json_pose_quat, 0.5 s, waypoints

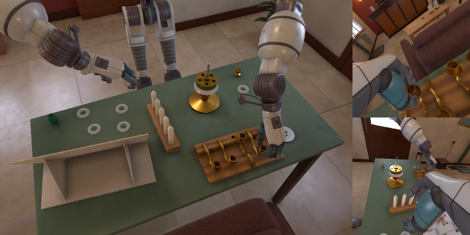R 535 -264 262, -28 17 -94, 49 87 1, 64, tips 22 16 153, 33 100 155, 9 100 154. L 880 191 84, -2 0 -100, -100 -2 2, 25, tips 21 -32 153, 34 -76 155, 9 -79 154. Base. Camera 1267 -291 941, -58 20 -79, 32 95 0
{"right": {"position": [0.535, -0.264, 0.262], "rotation": [0.161, -0.251, -0.953, -0.048], "gripper": 0.064, "thumb": [0.022, 0.016, 0.153], "index": [0.033, 0.100, 0.155], "middle": [0.009, 0.100, 0.154]}, "left": {"position": [0.880, 0.191, 0.084], "rotation": [0.007, 0.715, -0.699, -0.009], "gripper": 0.025, "thumb": [0.021, -0.032, 0.153], "index": [0.034, -0.076, 0.155], "middle": [0.009, -0.079, 0.154]}, "base": [0.000, 0.000, 0.000]}

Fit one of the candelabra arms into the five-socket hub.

{"right": {"position": [0.535, -0.264, 0.261], "rotation": [0.163, -0.255, -0.952, -0.048], "gripper": 0.063, "thumb": [0.022, 0.016, 0.154]}, "left": {"rotation": [0.010, 0.711, -0.703, -0.009], "gripper": 0.007, "thumb": [0.023, -0.045, 0.150], "index": [0.033, -0.068, 0.153], "middle": [0.009, -0.069, 0.152]}}
